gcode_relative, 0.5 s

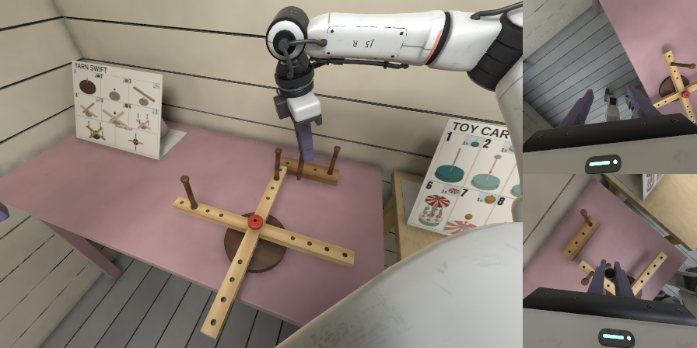R 447 -339 1038, -8 -25 -97, -94 33 -1, 19. L 450 220 1140, -1 0 -100, 29 -96 0, 80. Base. Head -30 45. Camera 140 -40 1379, 61 -35 -71, -50 -87 0

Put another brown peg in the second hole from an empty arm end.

T1 G91 G1 X-56.2 Y102.1 Z15.2 A-0.1 B0.0 C-0.2 S0.0
